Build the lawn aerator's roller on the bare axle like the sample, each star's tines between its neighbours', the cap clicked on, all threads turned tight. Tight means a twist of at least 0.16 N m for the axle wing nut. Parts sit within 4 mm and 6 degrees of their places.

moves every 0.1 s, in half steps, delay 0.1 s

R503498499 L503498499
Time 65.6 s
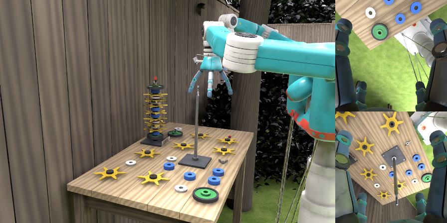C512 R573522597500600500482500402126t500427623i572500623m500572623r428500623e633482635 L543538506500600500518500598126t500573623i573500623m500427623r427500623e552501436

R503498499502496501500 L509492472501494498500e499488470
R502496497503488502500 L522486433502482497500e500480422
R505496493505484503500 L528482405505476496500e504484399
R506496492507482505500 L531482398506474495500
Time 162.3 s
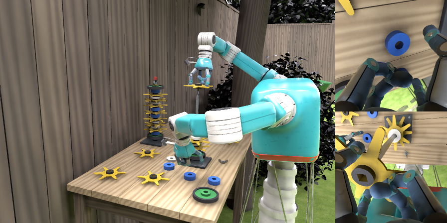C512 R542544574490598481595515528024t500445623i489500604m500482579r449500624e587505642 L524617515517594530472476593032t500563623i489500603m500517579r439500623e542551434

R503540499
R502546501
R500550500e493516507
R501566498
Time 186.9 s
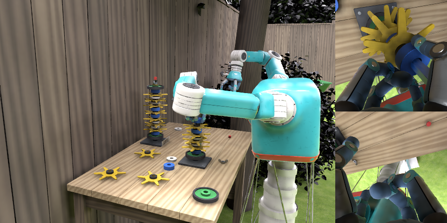C512 R592562642483597483598517497032t500437623i488500603m500482579r439500623e663517689 L534583559517594530472476593014t500545625i489500604m500517578r465500624e520540471

hold
hold
Lt500512499r491500500
Lt500517498r489500501
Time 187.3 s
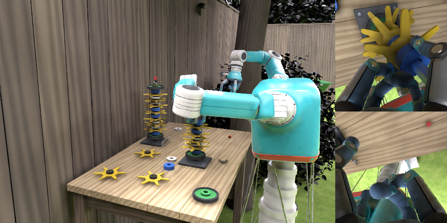C512 R592562642483597484598517497032t500437623i488500603m500482579r439500623e663517689 L534585559517594530472475593013t500544625i489500604m500517578r465500624e520541471

Lt500517498
Lt500517496r489500500
Lt500509499r489500500
Lt500503500r489500499
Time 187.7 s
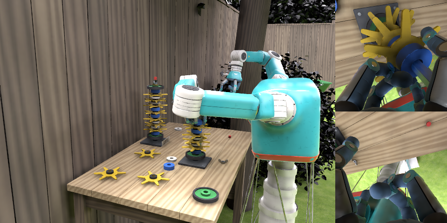C512 R592562642483597483598517497032t500437623i488500603m500482579r439500623e663517689 L535586559517594530472476593031t500562623i488500604m500517578r454500625e520541471

Lt500498501r489500499
Lt500496501r492500499
hold
hold
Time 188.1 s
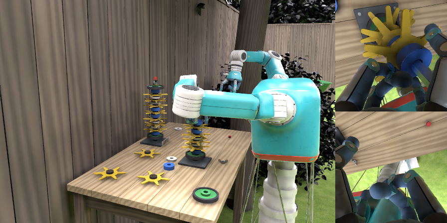C512 R592562642483597483598517497032t500437623i488500603m500482579r439500623e663517689 L535586559517594530472476593034t500565623i488500604m500517578r442500624e520541471

L491474482
L478452461
L464452439500498500500
L450466427500494500500
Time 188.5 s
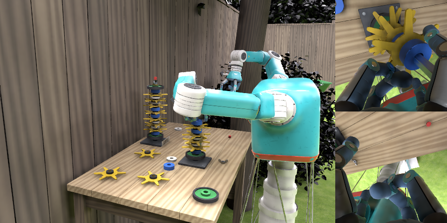C512 R592562642483597483598517497032t500437623i488500603m500482579r439500623e663517689 L532581555517594530472476593032t500563623i488500604m500517578r440500624e521539467

L434478433497486501500
L425484447496476502500e521488461
L421490460496470502500e514488480
L419494469494466501500
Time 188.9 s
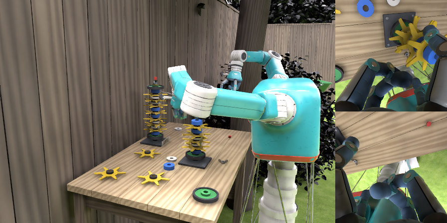C512 R592562642483597483598517497032t500437623i488500603m500482579r439500623e663517689 L518575541513594530462476589032t500563623i489500604m500517578r439500624e527536455

L420502472494466501500
L420512472496466502500
L420526472496466502500
L420536472494466501500
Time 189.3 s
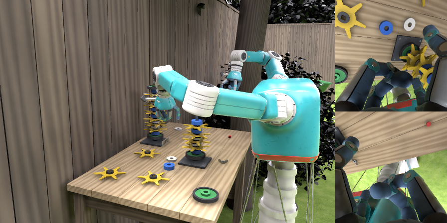C512 R592562642483597483598517497032t500437623i488500603m500482579r439500623e663517689 L500576535505595530440479578032t500563623i489500604m500517578r439500624e528536454

L422546473494466501500
L423552474496466502500
L428558475497468501500
L430562474496470499500
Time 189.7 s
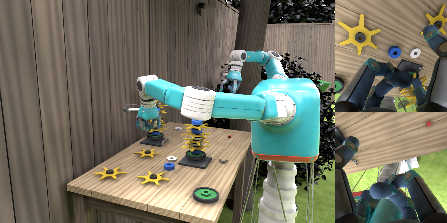C512 R592562642483597483598517497032t500437623i488500603m500482579r439500623e663517689 L481586529497596526422481560032t500563623i489500604m500517578r439500624e526540456

L432562475496470499500
L429564476497470501500
L429564476497470501500
L432564475496470499500
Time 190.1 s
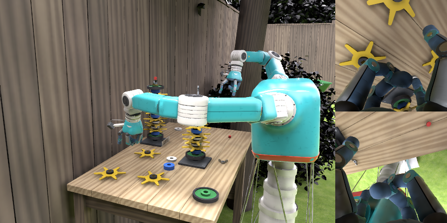C512 R592562642483597484598517497032t500437623i488500603m500482579r439500623e663517689 L465601523493597523410484541032t500563623i489500604m500517578r439500624e523547462

L432564475496472499500
L435560478496472499500
L461534486497482501500
L489508495
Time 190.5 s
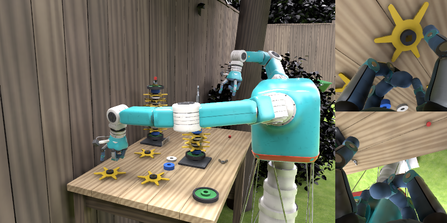C512 R592562642483597484598517497032t500437623i488500603m500482579r439500623e663517689 L450616518490598518403486521032t500563623i489500604m500517578r439500624e519555474

hold
hold
L499532504
L499564509500502500500
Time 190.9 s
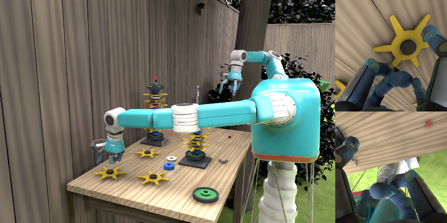C512 R592562642483597483598517497032t500437623i488500603m500482579r439500623e663517689 L448617518489598517403486518032t500563623i489500604m500517578r439500624e519556476

L502568508
L502552501
L501528498
hold
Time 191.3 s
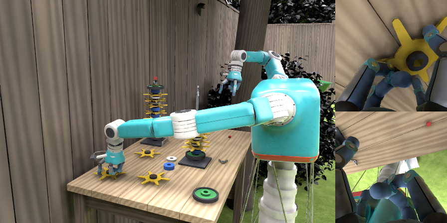C512 R592562642483597483598517497032t500437623i488500603m500482579r439500623e663517689 L448631519489598517403486519032t500563623i489500604m500517578r439500624e519564480

L502498501
Li500500499
Lt500490500r506500500
L501496498r511500502
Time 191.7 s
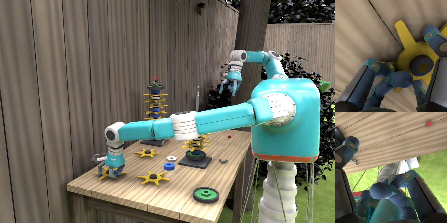C512 R592562642483597483598517497032t500437623i488500603m500482579r439500623e663517689 L448632519489598517403486519032t500563623i488500603m500518578r439500624e519564481

Lr511500502
Lt500496500r510500501
Lt500495499r511500501
Lt500495499
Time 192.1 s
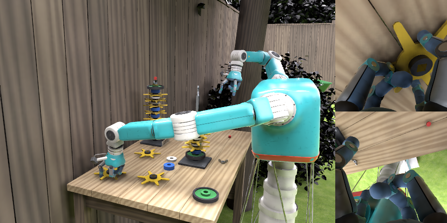C512 R592562642483597483598517497032t500437623i488500603m500482579r439500623e663517689 L448632519489598517403486519024t500555623i489500603m500518578r446500625e519564481

hold
hold
Lt500497501r510500500
Lt500498502
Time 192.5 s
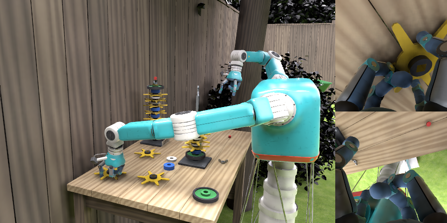C512 R592562642483597483598517497032t500437623i488500603m500482579r439500623e663517689 L448632519489598517403486519022t500553622i489500603m500518578r446500625e519564481

hold
Lt500498502
hold
R499500502500502500500 L500490500
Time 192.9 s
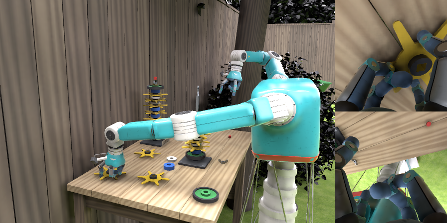C512 R592562642483597483598517497032t500437623i488500603m500482579r439500623e663517689 L448632519489598517403486519024t500555624i489500603m500518578r447500625e519564481

R483514518499510502500 L502452501
R466528532499518502500 L505410503501502503500
R460534538499524502500 L520390509502506501500
R459536535499524502500 L536394518500512500500
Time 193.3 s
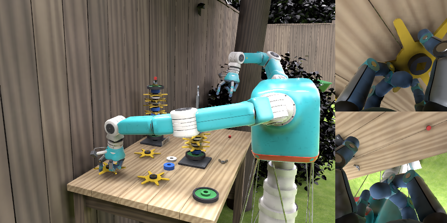C512 R588566645481597484598517490032t500437623i488500603m500482579r439500623e662518690 L448623519488598517403485520025t500556625i489500603m500518578r449500625e519559477

R458536537498524503500 L547400523500516500500
R458536537498524503500 L551404525500516500500
R458534537501524503500e476498503 L554404524501516498500e509448477
R458534537501522503500 L554406524501516498500
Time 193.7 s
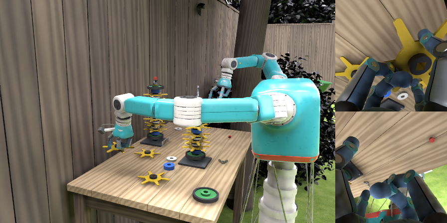C512 R579575654477596486594518471032t500437623i488500603m500482579r439500623e657520691 L458601524490598518406485530025t500556625i489500603m500518578r449500625e520547469

R458534537499524504500 L554406524500516500500
R460536538501524503500 L551408525500516500500
R458536537501524503500 L552406526501518498500
R458536537499524502500 L554406524501518498500
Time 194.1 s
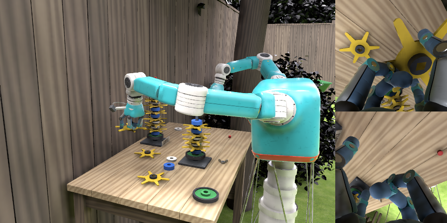C512 R569583663474596491587520455032t500437623i488500603m500482579r439500623e651520692 L470581529492598519410485541025t500556625i489500603m500518578r449500625e522537466

R458534537499524502500 L554404524500516500500
R458534537501522503500 L552404526500516500500
R458536537499522504500 L552406526500518500500
R460536538501524503500e462508498 L555410526501518498500
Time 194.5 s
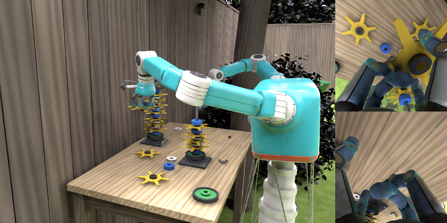C512 R559592671471596495577520440032t500437623i488500603m500482579r439500623e643522692 L481561535495598520416485553025t500556625i489500603m500518578r449500625e524529467

R460534538501524503500e459506496 L560414529501518498500
R458534537502524504500 L566420531500520500500
R458536537501524503500 L573426535502524501500
R458536537501524503500 L578434539500526500500
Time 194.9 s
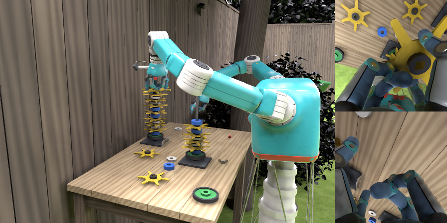C512 R550600680469595501565522427032t500437623i488500603m500482579r439500623e634525692 L495542541498598520425485564025t500556625i489500603m500518578r450500625e525521472

R458534537501524503500 L584446540501526498500
R457534538501524503500 L590458542501528498500e511466522
R458534537502522504500 L592470543500530500500e515462520
R458534537502522504500 L597480546500530500500e511470527
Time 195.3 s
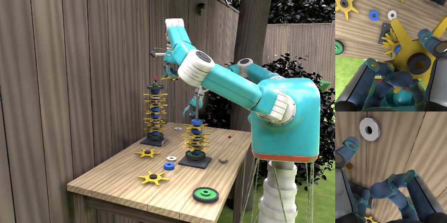C512 R540609689468595506550522416032t500437623i488500603m500482579r439500623e624530691 L513531550503598520440485579025t500556625i489500603m500518578r450500625e527513477

R457536538502524501500 L598490548501530498500
R459534535502522501500 L590496542501530498500
R476518520501514503500 L555498526500518500500
hold
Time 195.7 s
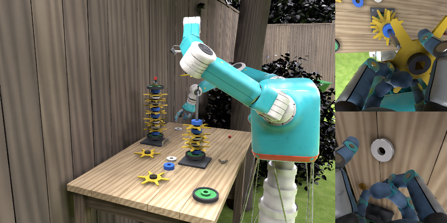C512 R530617697469594513535524409032t500437623i488500603m500482579r439500623e613536688 L533529560508598519460486590025t500556625i489500603m500518578r450500625e528509485

L504496498503500499500
R501496498
hold
L501498498
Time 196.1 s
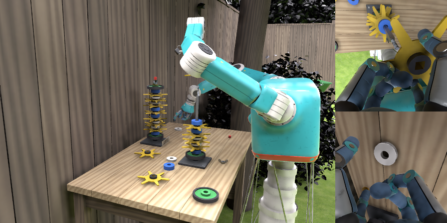C512 R529618698468594513533524409032t500437623i488500603m500482579r439500623e613537687 L536529561508598519462485591025t500556625i489500603m500518578r450500625e528508486

L498514484500504500500
L498530472500506500500
L497532476
L498528492
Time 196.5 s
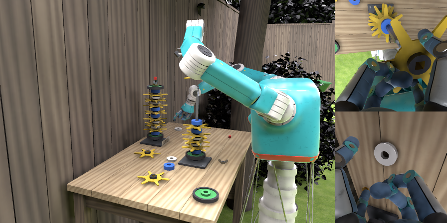C512 R529618698468594513533524409032t500437623i488500603m500482579r439500623e613537687 L535533558508598519464485592025t500556625i489500603m500518578r450500625e527511482

L502528501
L503532499
L501532498
L501534498
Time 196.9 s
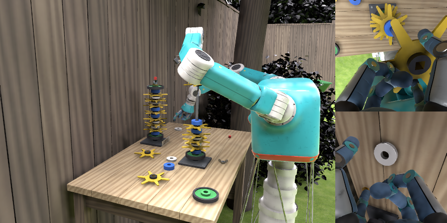C512 R529618698468594513533524409032t500437623i488500603m500482579r439500623e613537687 L535540557509598519464485592025t500556625i489500603m500518578r450500625e526514480

L503536499
L503540499
L503546499
L501552498
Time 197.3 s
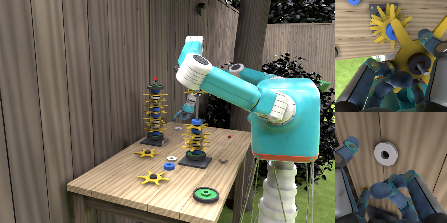C512 R529618698468594513533524409032t500437623i488500603m500482579r439500623e613537687 L535549557509598519464485592025t500556625i489500603m500518578r450500625e524518478

L501568498t500495498e492528490
R503502499 L503582499t500497497e491534489
R501532503 L503592499t500499496e488542492
R498564506 L503588499500502500500t500495497e488542492
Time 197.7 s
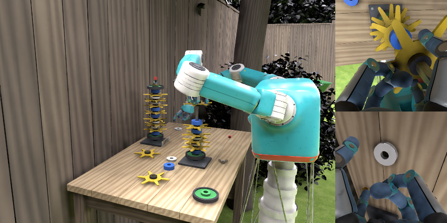C512 R530618698468594513533524409032t500437623i488500603m500482579r439500623e613537688 L535565557509598519464485592025t500556623i489500603m500518578r450500625e522525476

R499572504 L500562500t500492499
R501556503 L500534500t500489502
R503530499 L503514499
hold
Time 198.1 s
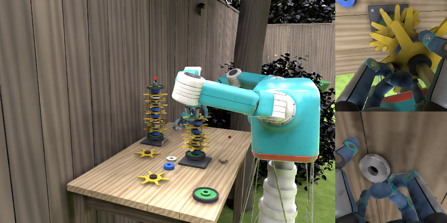C512 R529633699468594513533524409032t500437623i488500603m500482579r439500623e609546686 L535580557509598519465486592024t500555621i489500603m500518578r450500625e520532476

hold
Lt500509499r493500500
Lt500514498r490500499
Lt500516496r489500499
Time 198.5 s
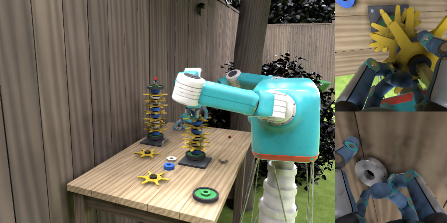C512 R529634699468594513533524409032t500437623i488500603m500482579r439500623e609546686 L535580557509598519464485592024t500555622i489500603m500518578r449500625e520532476

Lt500512497r491500499
Lt500505500i499500501r496500500
Lr500500501
Lt500498502
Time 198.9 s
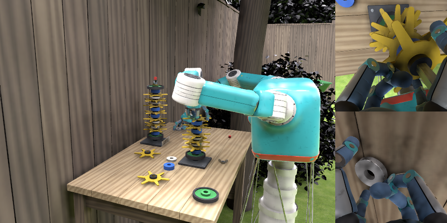C512 R529634699468594513533524409032t500437623i488500603m500482579r439500623e609546686 L535581557509598519465486592041t500572620i488500604m500517578r437500624e520532476

R500498500
Lt500499501i499500499r501500500
Lt500499500i500500498
hold
Lt500499500
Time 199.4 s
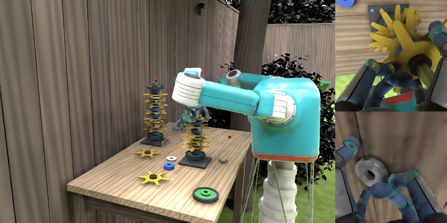C512 R529634699468594513533524409032t500437623i488500603m500482579r439500623e609547686 L535580557509598519465486592038t500569621i488500603m500518578r439500625e520532476

Rt500511500r506500500 Lt500497501r500500499
Rt500518501r511500501 Lt500496502i500500501
Rt500517501r511500501 Lt500495502
Rt500513500r511500501 Lr499500499
Rr511500500 Li500500499
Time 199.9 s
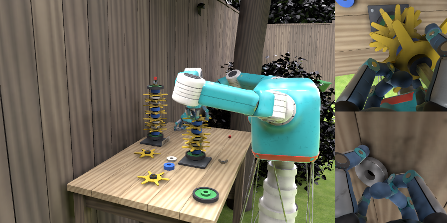C512 R529634699468594513533524409016t500453624i488500603m500482579r448500624e609547686 L535580557509598519465486592034t500565623i488500604m500517578r439500624e520532476

Rr511500500
Rt500503499r511500499 Li500500498
Rr511500499 Li500500499
R503498499r511500499 Li499500500
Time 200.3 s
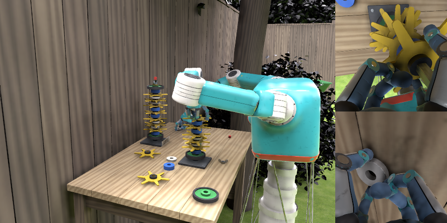C512 R529634699468594513533524409011t500458623i488500603m500482579r457500624e609546686 L535580557509598519465486592033t500564623i489500603m500518578r439500623e520532476

Rt500503499r511500498 Lt500499500i500500501
R503498499501500498500t500505499
Rt500506499
Rt500508499r509500499
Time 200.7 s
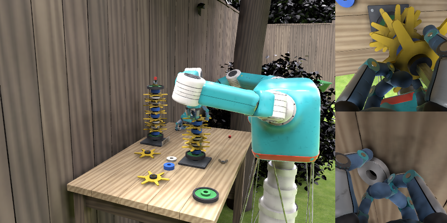C512 R529634699468594514533524409011t500458623i488500603m500482579r460500623e609546686 L535580557509598519465486592032t500563623i489500603m500517578r439500623e520532476

R501492498t500509499 L502494497i499500499
R502454497500498500500t500510500 L496476488
R505410493500496500500t500510500 L489456473
R515394479500486500500 L481458450
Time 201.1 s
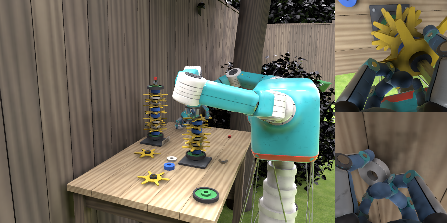C512 R529627698469594513534524409009t500460623i488500603m500482579r459500624e610544687 L534577556509598519464486592032t500563623i488500603m500517578r439500623e521531475

R525400464500476500500e544438510 L470470434500498500500
R529406454500470500500 L457484432500496500500i500500499
R532410449500466500500 L445494438500492500500i500500499
R533412448500464500500 L437506450500488500500i501500500
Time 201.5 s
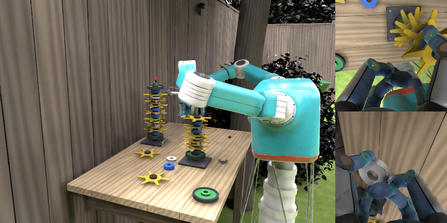C512 R534606690466594508550525417008t500461624i488500603m500482579r458500624e619531689 L526572542508598519462485591032t500563623i488500603m500518578r439500623e525530462

R534414446498464499500 L433516459500484500500i500500501
R533412445498464499500 L428522463499482502500i499500500
R531412444500464500500 L427522465499482502500i499500500e507508483
R529414440500464500500 L428522468500482500500e504506491
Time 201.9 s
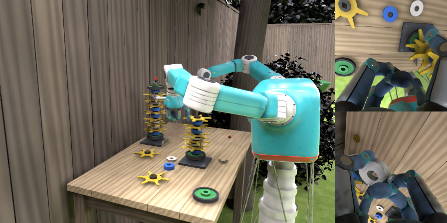C512 R541587678466594498571524434008t500461624i488500603m500482579r458500624e629523690 L510576533506598520452485586032t500563623i489500604m500517578r439500623e528532454

R527418436500464500500 L429520469500482500500
R523422431498464499500 L428522468499482502500
R517426425498466499500e499470487 L428524470499482502500
R515432418500466500500 L428528478500478500500
